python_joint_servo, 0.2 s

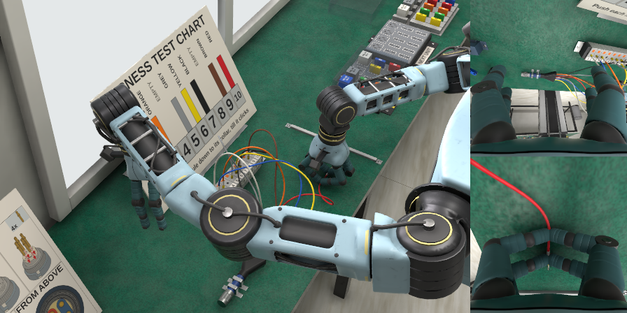R joints 34 48 -59 115 53 -89 55, 382 -174 -4, 0 3 -100, 100 2 0, 0, tips 19 -4 110, 19 6 111, -19 5 107, -19 -6 108. L joints 79 19 -65 45 82 -110 127, 561 182 172, -31 -14 -94, 21 -97 8, 112, tips 19 66 131, 19 -66 131, -19 -66 131, -19 66 131. Torso joints 653. Base. Camera 16 854 1121, 36 -61 -70, -85 -52 1
right.servo_j([0.591, 0.834, -1.036, 2.007, 0.934, -1.559, 0.968])
right.gripper.move(0.000)
right.move_thumb(0.019, -0.004, 0.110)
right.move_index(0.019, 0.006, 0.111)
right.move_middle(-0.019, 0.005, 0.107)
right.move_ring(-0.019, -0.006, 0.108)
left.servo_j([1.380, 0.338, -1.127, 0.789, 1.438, -1.929, 2.216])
left.gripper.move(0.112)
left.move_thumb(0.019, 0.066, 0.131)
left.move_index(0.019, -0.066, 0.131)
left.move_middle(-0.019, -0.066, 0.131)
left.move_ring(-0.019, 0.066, 0.131)
torso.move(0.653)
base.move(0.000, 0.000, 0.000)

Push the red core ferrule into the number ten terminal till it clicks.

right.servo_j([0.585, 0.889, -0.958, 2.081, 1.032, -1.531, 0.975])
right.move_thumb(0.019, 0.013, 0.092)
right.move_index(0.019, -0.018, 0.081)
right.move_middle(-0.019, -0.015, 0.085)
right.move_ring(-0.019, 0.015, 0.085)
left.servo_j([1.379, 0.340, -1.126, 0.791, 1.438, -1.929, 2.217])
